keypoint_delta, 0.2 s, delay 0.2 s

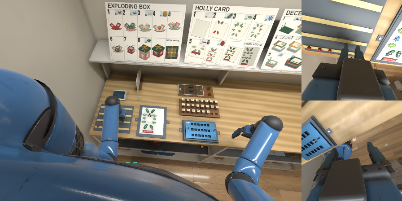R 529 803 241, 0 100 0, 92 0 -39, 94. L -202 868 392, 1 100 0, 100 -1 -9, 23. Base. Head 23 58. Camera 919, 0 85 53, 100 0 0

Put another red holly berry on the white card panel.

R500500500 L426508469498501500498500500 B500500500
